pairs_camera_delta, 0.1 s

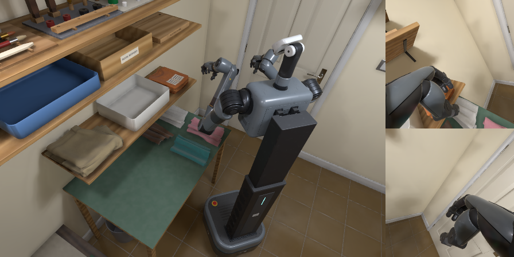R 405 -398 1617, -12 54 83, -6 -84 53, 40, tips 17 18 124, 26 75 124, 6 75 124, -15 75 121. L 109 -341 1546, -13 49 86, 42 81 -40, 40, tips 17 -19 123, 26 -75 125, 6 -75 124, -15 -75 121. Base. Camera 1365, 7 -70 -71

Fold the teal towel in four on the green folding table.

R: position x=+0 y=+0 z=-1 rotation rx=+0.1 ry=+0.0 rz=+0.0 grip=-1 thumb thumb_x=+0 thumb_y=+0 thumb_z=+0 index index_x=+0 index_y=+1 index_z=+0 ring ring_x=+0 ring_y=+0 ring_z=+0 | L: position x=+0 y=+0 z=-1 rotation rx=+0.1 ry=+0.0 rz=+0.0 thumb thumb_x=+0 thumb_y=+0 thumb_z=+0 index index_x=+0 index_y=+0 index_z=+0 ring ring_x=+0 ring_y=+0 ring_z=+0 | base forward=+0 left=+0 turn_left=+7.4
